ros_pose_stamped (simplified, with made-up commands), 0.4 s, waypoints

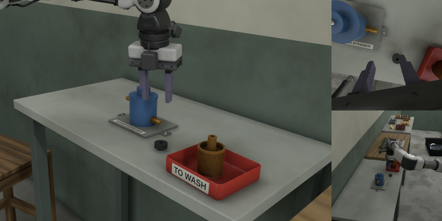R 736 65 979, 10 7 -99, 74 -67 2, 46. Camera 435 -712 1241, 36 87 -34, 93 -37 4
pose: {position: {x: 0.7357, y: 0.0655, z: 0.9794}, orientation: {x: -0.911, y: -0.407, z: -0.060, w: 0.014}}
gripper: {position: 0.0465}

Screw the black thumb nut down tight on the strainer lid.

pose: {position: {x: 0.7334, y: 0.0253, z: 0.9157}, orientation: {x: -0.849, y: -0.529, z: 0.003, w: 0.002}}
